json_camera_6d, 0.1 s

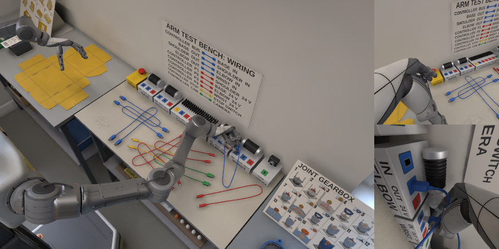R 232 107 1392, 60 79 12, 68 -58 44, 3, tips 16 37 134, 18 64 136, 7 49 68, -11 47 60. L -542 -299 1409, 31 79 53, -71 56 -43, 104, tips 9 10 133, 25 -112 135, 6 -113 135, -11 -113 131. Base. Camera 2058, 0 -61 -79
{"right": {"position": [0.232, 0.107, 1.392], "rotation": [-0.424, 0.182, 0.887, 0.682, -0.580, 0.445], "gripper": 0.003, "thumb": [0.016, 0.037, 0.134], "index": [0.018, 0.064, 0.136], "middle": [0.007, 0.049, 0.068], "ring": [-0.011, 0.047, 0.060]}, "left": {"position": [-0.542, -0.299, 1.409], "rotation": [0.639, 0.239, -0.731, -0.705, 0.561, -0.433], "gripper": 0.104, "thumb": [0.009, 0.010, 0.133], "index": [0.025, -0.112, 0.135], "middle": [0.006, -0.113, 0.135], "ring": [-0.011, -0.113, 0.131]}, "base": [0.000, 0.000, 0.000]}

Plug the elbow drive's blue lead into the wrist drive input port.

{"right": {"position": [0.232, 0.108, 1.392], "rotation": [-0.416, 0.181, 0.891, 0.683, -0.585, 0.438], "gripper": 0.000, "thumb": [0.018, 0.054, 0.129], "index": [0.020, 0.047, 0.130], "middle": [0.007, 0.049, 0.068], "ring": [-0.011, 0.047, 0.060]}, "left": {"position": [-0.542, -0.299, 1.408], "rotation": [0.639, 0.239, -0.731, -0.705, 0.562, -0.433], "gripper": 0.104, "thumb": [0.009, 0.010, 0.133], "index": [0.025, -0.112, 0.135], "middle": [0.006, -0.113, 0.135], "ring": [-0.011, -0.113, 0.131]}, "base": [0.000, 0.000, 0.000]}
